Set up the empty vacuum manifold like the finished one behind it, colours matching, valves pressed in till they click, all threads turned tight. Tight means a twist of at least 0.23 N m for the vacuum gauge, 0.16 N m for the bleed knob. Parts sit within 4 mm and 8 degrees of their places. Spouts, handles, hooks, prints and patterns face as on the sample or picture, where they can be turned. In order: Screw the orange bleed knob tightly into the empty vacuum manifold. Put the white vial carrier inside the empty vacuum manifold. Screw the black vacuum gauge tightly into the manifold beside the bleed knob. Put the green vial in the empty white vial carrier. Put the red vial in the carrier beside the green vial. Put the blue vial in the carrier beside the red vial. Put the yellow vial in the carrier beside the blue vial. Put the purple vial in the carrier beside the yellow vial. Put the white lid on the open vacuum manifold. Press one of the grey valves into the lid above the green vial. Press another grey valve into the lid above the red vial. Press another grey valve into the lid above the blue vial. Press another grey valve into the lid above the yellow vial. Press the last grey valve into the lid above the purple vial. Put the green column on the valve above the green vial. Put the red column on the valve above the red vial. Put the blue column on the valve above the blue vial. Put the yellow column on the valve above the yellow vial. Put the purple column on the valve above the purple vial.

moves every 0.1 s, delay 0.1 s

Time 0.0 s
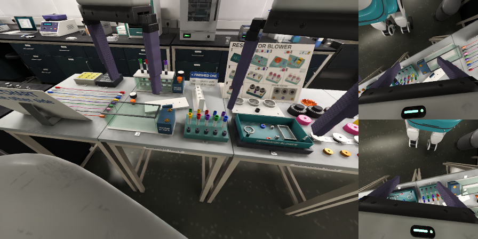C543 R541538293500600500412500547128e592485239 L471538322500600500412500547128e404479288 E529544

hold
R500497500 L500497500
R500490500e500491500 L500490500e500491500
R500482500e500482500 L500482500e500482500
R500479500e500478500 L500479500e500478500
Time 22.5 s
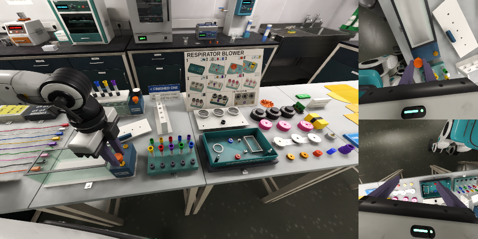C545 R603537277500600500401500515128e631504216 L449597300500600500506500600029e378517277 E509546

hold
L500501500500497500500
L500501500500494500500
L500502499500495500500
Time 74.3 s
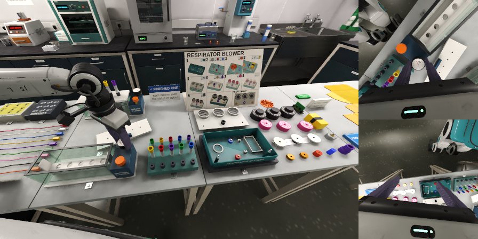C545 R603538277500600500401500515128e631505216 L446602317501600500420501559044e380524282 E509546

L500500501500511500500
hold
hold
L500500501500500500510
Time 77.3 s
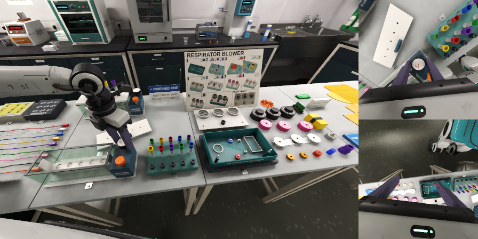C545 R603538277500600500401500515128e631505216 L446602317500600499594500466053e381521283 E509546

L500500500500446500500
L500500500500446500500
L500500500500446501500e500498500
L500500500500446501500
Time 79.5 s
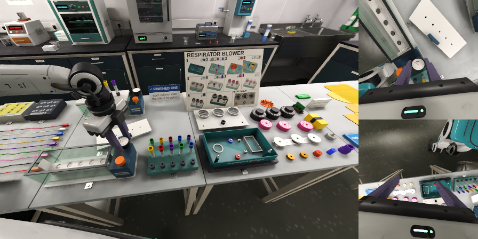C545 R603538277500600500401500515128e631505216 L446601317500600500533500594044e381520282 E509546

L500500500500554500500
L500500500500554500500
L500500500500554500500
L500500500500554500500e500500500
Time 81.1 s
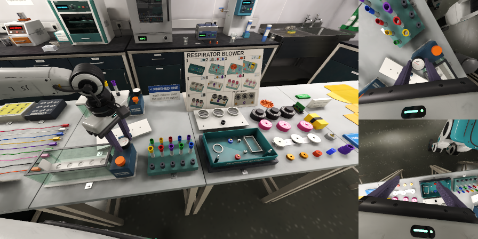C545 R603538277500600500401500515128e631505216 L446602317500600500455500410044e381523283 E509546

L499500501500554500500
L499500501500550500500e499499499
L499500501500543500500
L499500501500535500500
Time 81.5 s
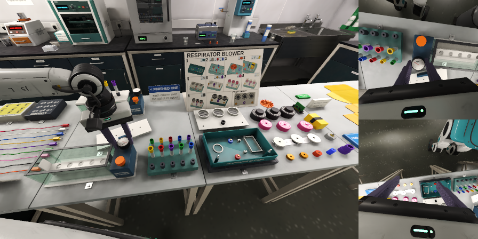C545 R603538277500600500401500515128e631505216 L446602317500600500405500469044e380523282 E509546

L499500501500529500500
L499500501500520500500
L500500500500513500500
hold
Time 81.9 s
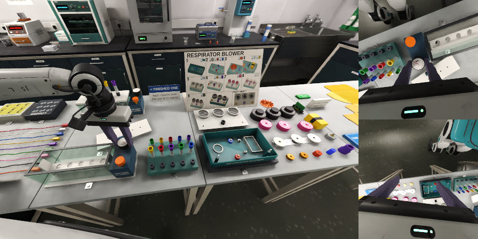C545 R603538277500600500401500515128e631505216 L446602318500600500400500506044e380524282 E509546

hold
L499500499500507500512
hold
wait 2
L500499500
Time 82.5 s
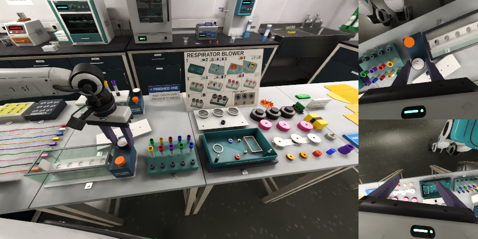C545 R603538277500600500401500515128e631505216 L446602317500600500400500510055e380524282 E509546

L501492500
L503485501501499500477
L512481503500489500500
L524481506500479500500e518484516
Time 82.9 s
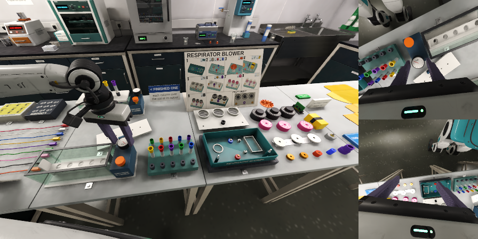C545 R603538277500600500401500515128e631505216 L447599318500600501401500512055e380523282 E509546

L535488510500471500500
L541497512500467500500
L544502513500466500500
L544504513500465500500
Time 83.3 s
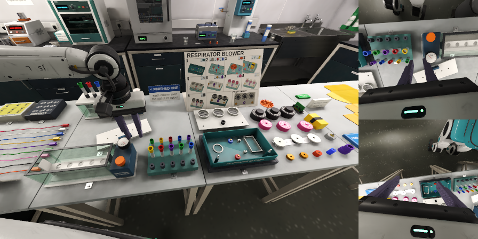C545 R603538277500600500401500515128e631505216 L460593322500600500404500472032e392517292 E509546

L544505512500465499500e541494522
L544505512501466499500e541494518
L544505513501466499500e542497516
L543506513500465499500
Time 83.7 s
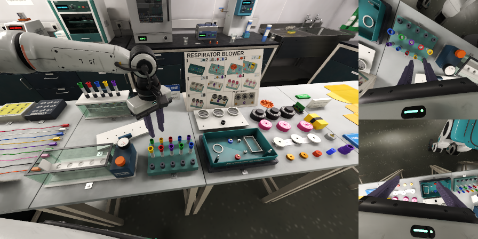C545 R603538277500600500401500515128e631505216 L480595327499600500431499428032e411514303 E509546

L541506512500467499500
L537505511501471500500
L527503508501479500500
L516502505501487499500
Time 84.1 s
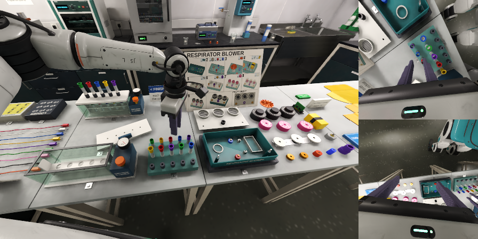C545 R603538277500600500401500515128e631505216 L498598333499600500474499404032e429515308 E509546

L507501502501494499500
L502500501
hold
hold
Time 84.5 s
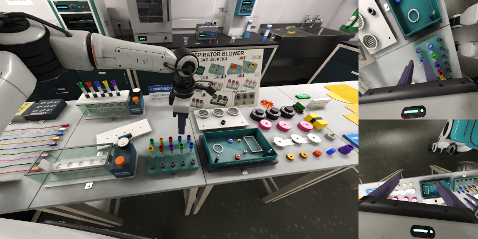C545 R603538277500600500401500515128e631505216 L502598334499600500486500401032e434516309 E509546

L500500500500500500500 B500500501
B499500511
B497500527
R499500501 L498500500 B494500544
B493500555
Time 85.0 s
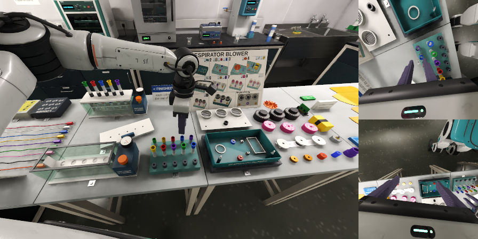C545 R603538277500600500401500515128e630505216 L502598334499600500486500401032e433516308 E509546

B493500559
B493499553
L500500500 B495499540
B497500523
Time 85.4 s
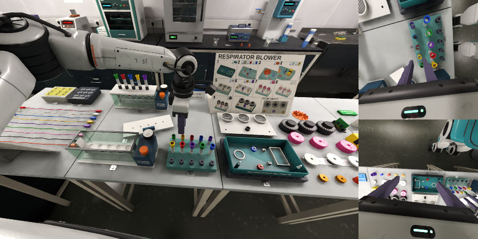C545 R603538277500600500401500515128e631505216 L502598334500600500486500401032e433516308 E509546

L501500500
R501500499 L502500500
R501500499
hold
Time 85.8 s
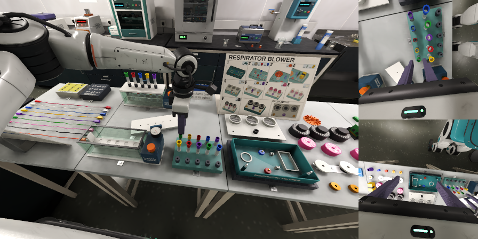C545 R603538277500600500401500515128e631505216 L502598334500600500486500401032e433516308 E509546

hold
hold
hold
L497505500
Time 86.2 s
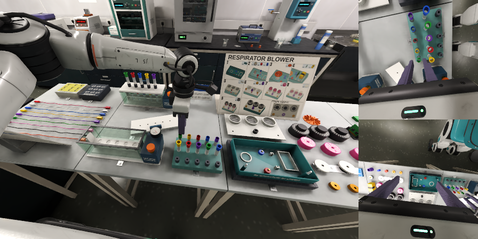C545 R603538277500600500401500515128e631505216 L502598334499600500486500401032e434516308 E509546

L494510500500499500500
L495514500
L498514500500499500500
L499509499
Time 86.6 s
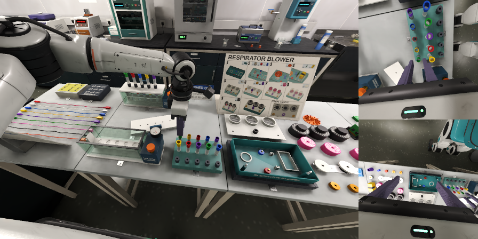C545 R603538277500600500401500515128e631505216 L501602334499600500487500401032e432517309 E509546

hold
L500500500
hold
hold
hold
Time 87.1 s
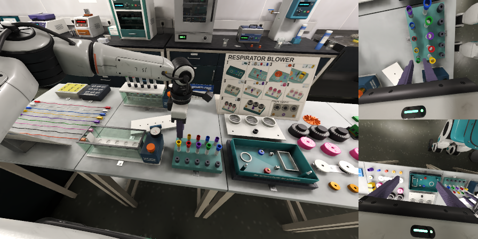C545 R603538277500600500401500515128e631505216 L501604334499600500487500401032e432519309 E509546

L499508500
L499516500
L499519501
L500516501500500500481
